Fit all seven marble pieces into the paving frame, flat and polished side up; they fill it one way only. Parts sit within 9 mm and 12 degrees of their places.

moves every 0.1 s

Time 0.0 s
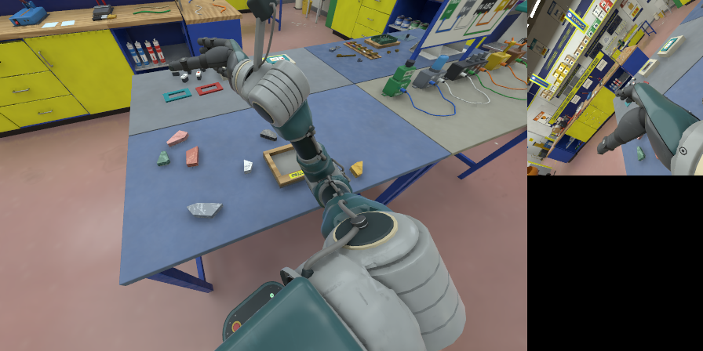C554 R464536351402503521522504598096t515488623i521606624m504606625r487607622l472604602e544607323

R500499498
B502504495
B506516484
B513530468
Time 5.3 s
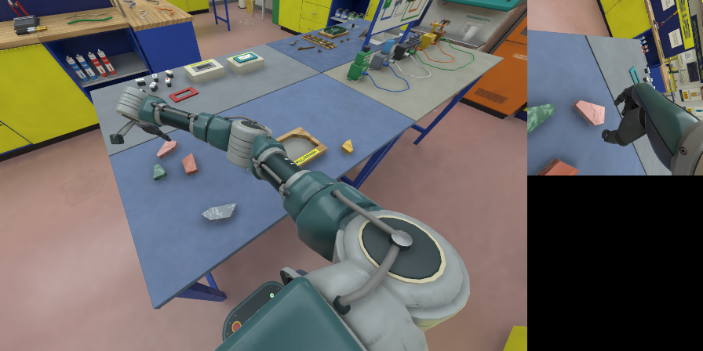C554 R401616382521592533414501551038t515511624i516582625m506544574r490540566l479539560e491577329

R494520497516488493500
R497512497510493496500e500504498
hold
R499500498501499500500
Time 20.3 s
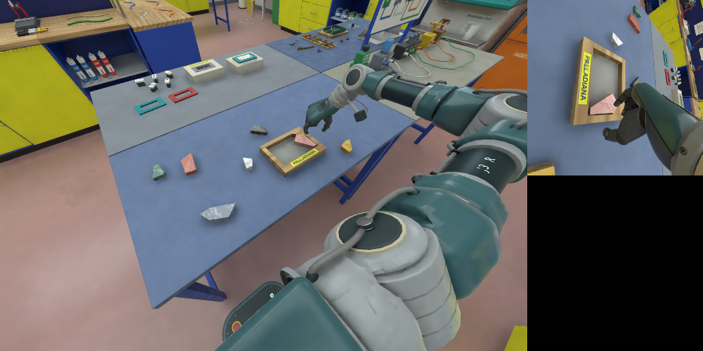C554 R549614388515596524401515500032t515514625i515579626m506543574r490541566l478539560e599548308

R511493498492539503500
R512494498493539504500
R513496497494539505500
R513497497495539506500
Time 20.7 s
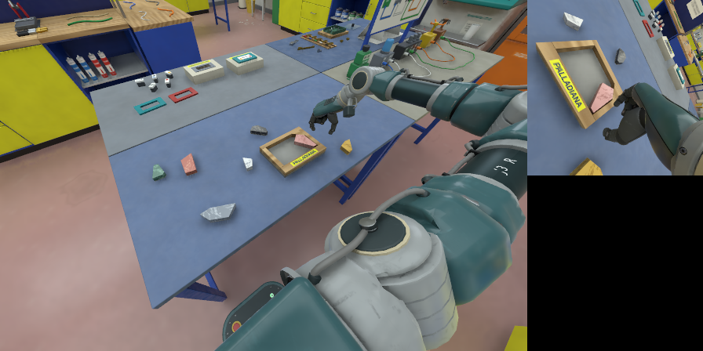C554 R555613387517599504416512553032t515514625i515580626m506543574r490541566l478539560e602544303

R514497497495539506500
R514498497496539507500
R514498497497539508500
R514499496498539508500
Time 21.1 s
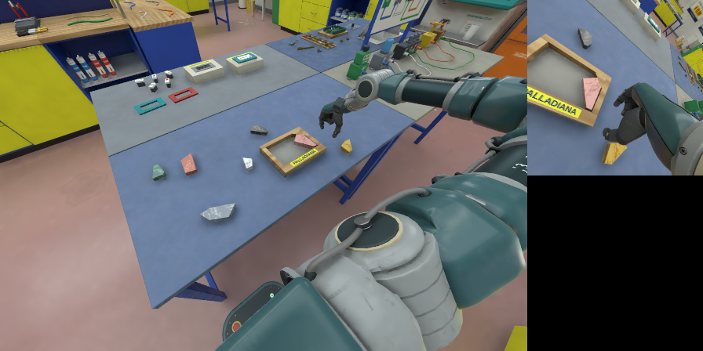C554 R561613386505600491457510590032t515514625i515580626m506543574r490541566l478539560e603537298

R515499495499539509500
R514500495501539509500
R514501495502539509500
R514502494502539508500
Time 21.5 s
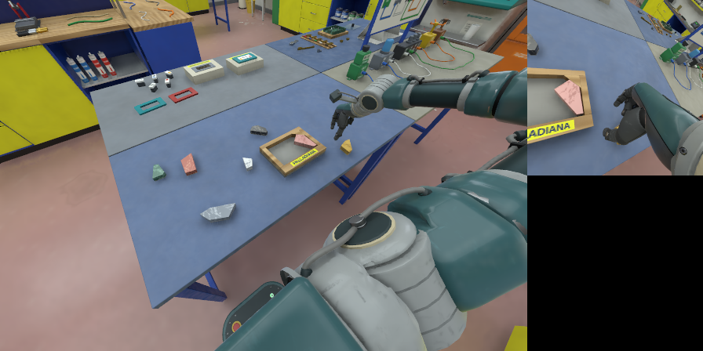C554 R566613384487599494511507599032t515514625i515580626m506543574r490541566l478539560e603529295

R514502494503539508500
R513503494505540507500
R512503494506540507500
R512504494507539506500
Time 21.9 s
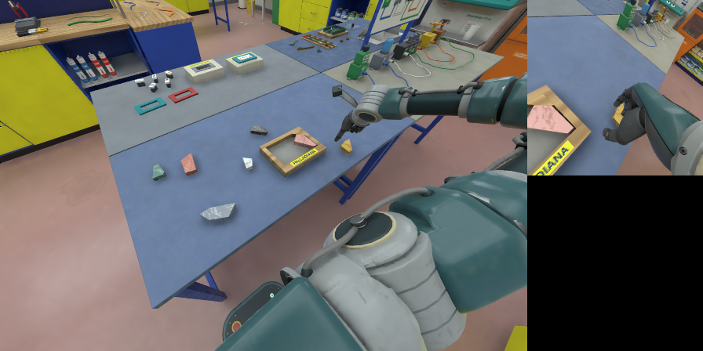C553 R572615383479597511563505578032t515514625i515580626m506543574r490541566l478539560e604528293

R512504494507539505500
R511505494508539504500
R510505494508540503500
R509506494508540502500
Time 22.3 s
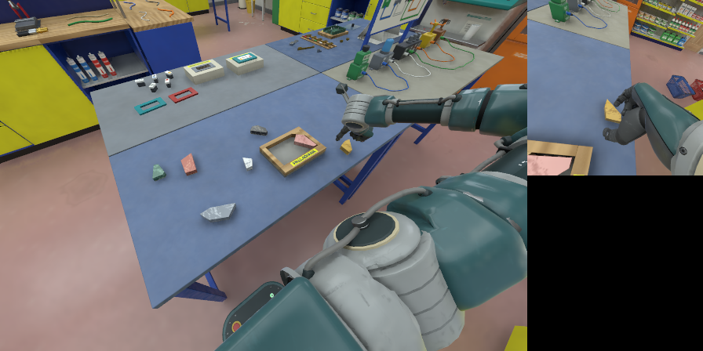C553 R577616382486593533595503531032t515514625i515580626m506543574r490541566l478539560e604533296

R508507495508539500500
R508508495508539499500
R507508495508537498500
R504507496505525498500
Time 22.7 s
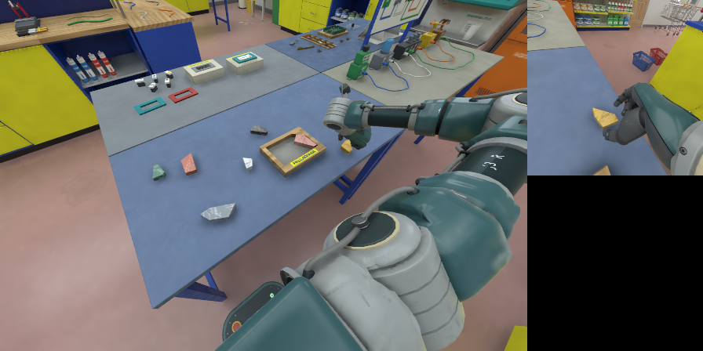C554 R582620380509589545598500479032t515514625i515580626m506543574r490541566l478539560e601544305

R501504498502512499500
R501502498501506500500
R500501498501504500500
R500502498501504500500
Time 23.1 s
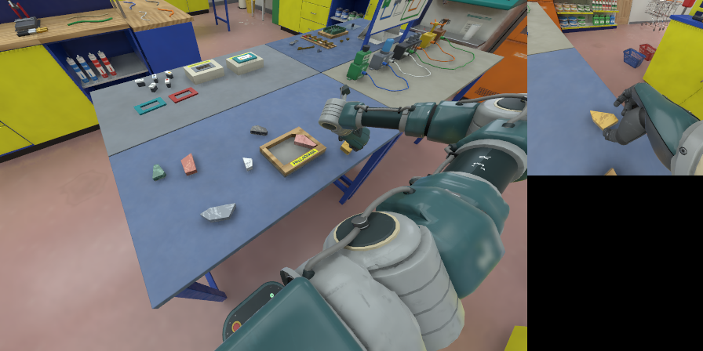C554 R582621380514588545595500470032t515514625i515580626m506543574r490541566l478539560e599548307

R500502499501504499500
R501502498501504499500
R502502498500504500500e500507502
R502503497500505500500
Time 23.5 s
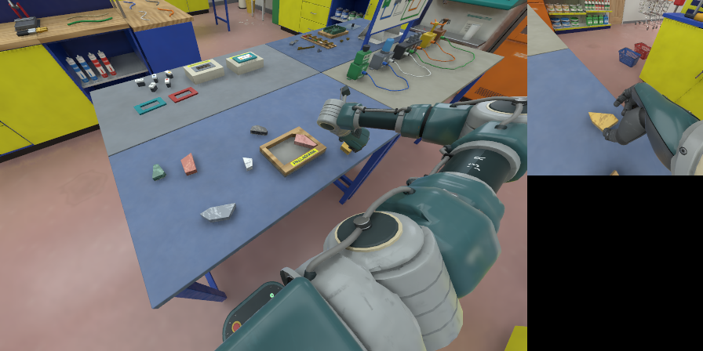C554 R583621380517588545593500464032t515514625i515580626m506543574r490541566l478539560e599550308

R500502498501504500500
R499501499501503500500
hold
hold
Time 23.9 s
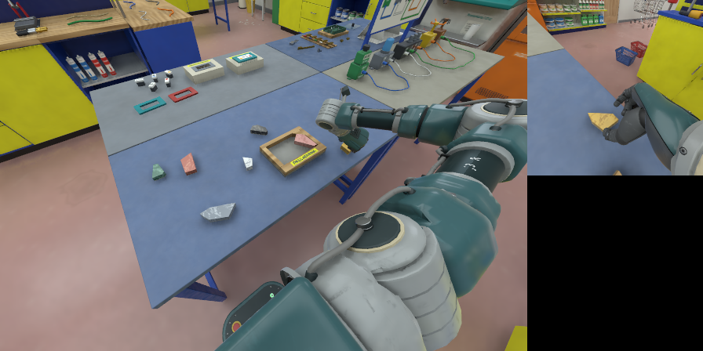C554 R583622380519587545592500461032t515514625i515580626m506543574r490541566l478539560e598551309

hold
hold
hold
R500498499
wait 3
R502507507
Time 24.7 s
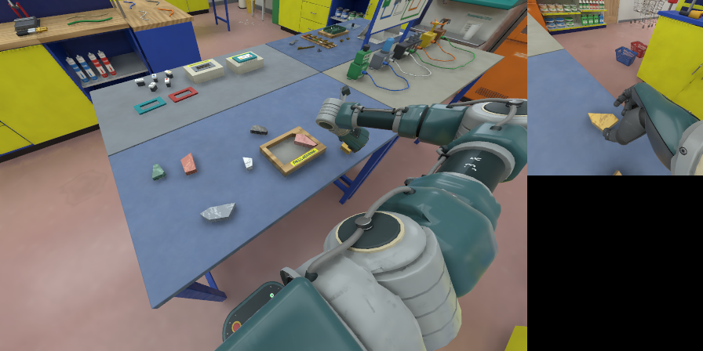C554 R583622380519587545592500461032t515514625i515580626m506543574r490541566l478539560e598551309

R504515515500501500500t500502500i500497500
R503518512t500505499i500495499m500500499r500500499l501500499
R501516504t500502500i500498500m500501500r500499500l501500500
R500511498t500505500i500495500
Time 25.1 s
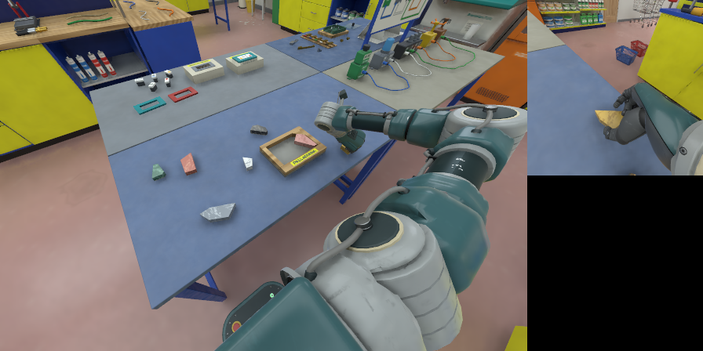C554 R584629385519588544592500460027t515518624i515576625m506543574r490540566l479539559e596556312

R500507498
Rt500504500i500495500
R500501499t500504500i500495500
Rt500504500i500494500
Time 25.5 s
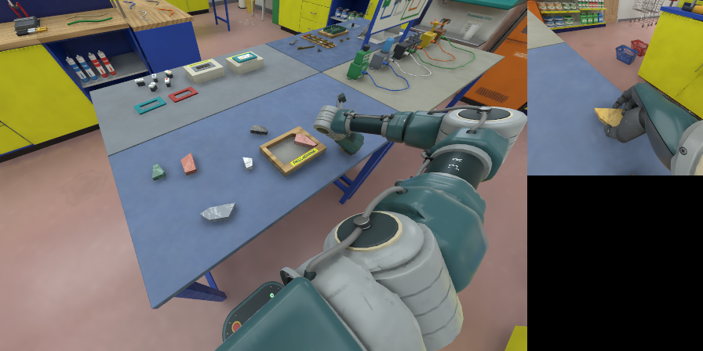C554 R585631385519587545592500460021t515521625i515571626m506544574r490540566l479539560e596557313

R500499498t500501500i500498500
Rt500505499i501494499m500500499r500501499l500500499
Rt500510498i501490497m500500497r500500497l500500497
Rt501513497i502487497
Ri501488497m500500497r500500497l501500497
Rt501514497i501486497m500500497r500500497l501501497
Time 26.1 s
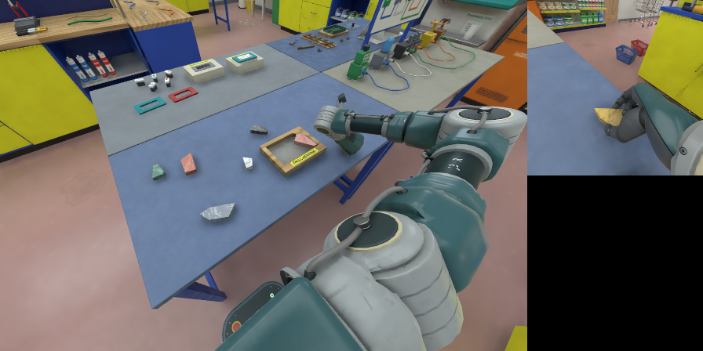C554 R585631385519587545592500460019t515523624i515570625m506544571r490540563l479539556e596557313

Rt501514497m500500497r500500497
R498495499500498500500m500500497r500500497l500500498
R495489499500494500500t501515497m500500497r500500497l500500498
R491484499500487500500m500500497l500500498
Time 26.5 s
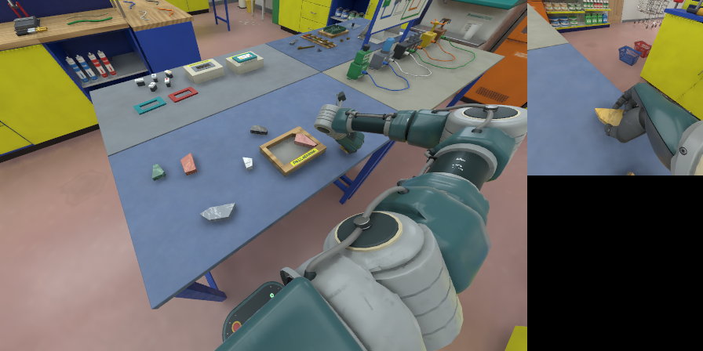C554 R583628385516588546594500466019t515523624i514570625m506544567r491540559l479540553e596556312

R485483500500479500500m500500497r500501498l500501498
R480485500500473500500
R477487501500471500500i503485496m500501497r500501499l500501499
R476489502500471501500e506480489
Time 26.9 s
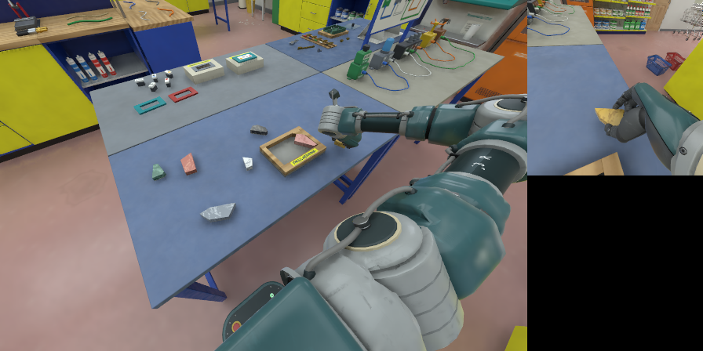C554 R574623386498588548600500504019t515523624i515570625m506545563r491541558l479541552e600548307

R475491502500471501500r499501499l500501499e505479489
R475492502500471500500e504481490
R475493502500471500500
R475493503500472500500r500501499
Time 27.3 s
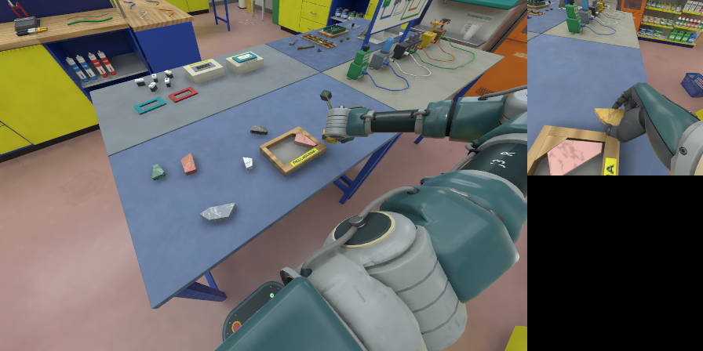C554 R563620387478588543589501545020t515523624i516569625m506545562r490541557l478542551e602540303

R475494503500472500500
R474495503500471501500
R474495503500471501500
R474496503501472500500
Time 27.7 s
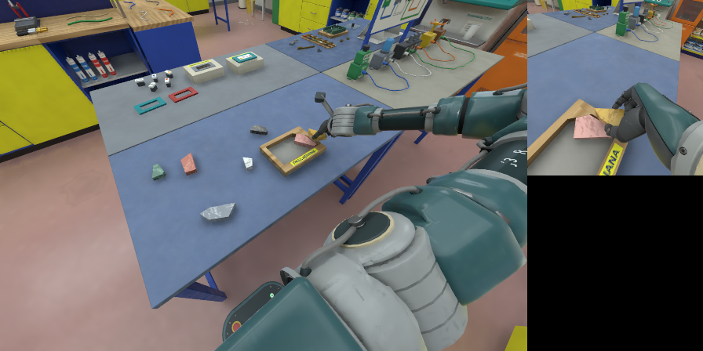C554 R551618388462588530563501577020t515523624i516569625m506545562r490542556l478542551e602536300

R474497503501472500500
R474498504500471500500
R474497504500471500500
R476498504500474501500
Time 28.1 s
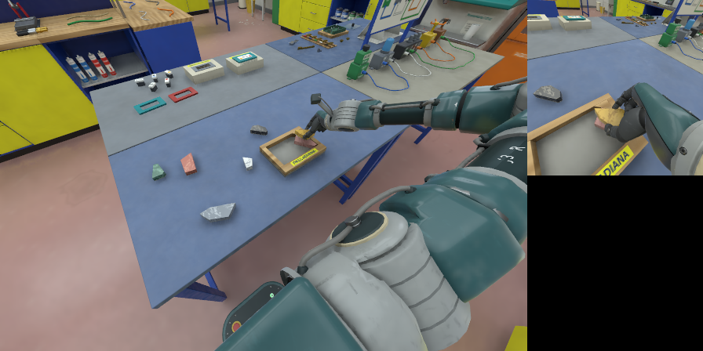C554 R539618390453588512526501597020t515523624i516569625m506545562r490542556l478542551e601536302

R480499503500479501500
R483499502500482500500
R484499502500484500500
R486500502501485500500e496510509
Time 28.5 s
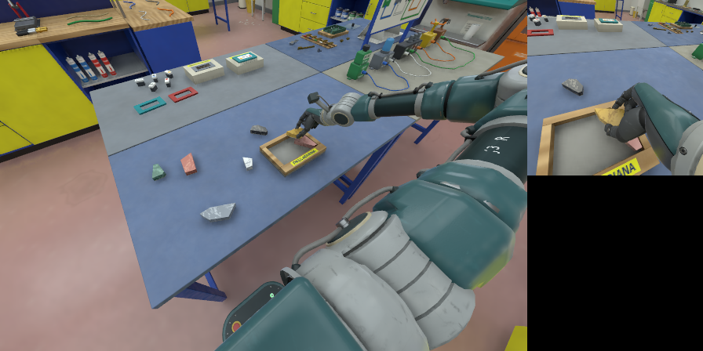C554 R532618391451587499500501600020t515523624i516569625m506545562r490542556l478542551e597534307

R488502501501486500500e502523505
R487502500500485500500e504529503
R487503500500485500500
R488504500500484500500
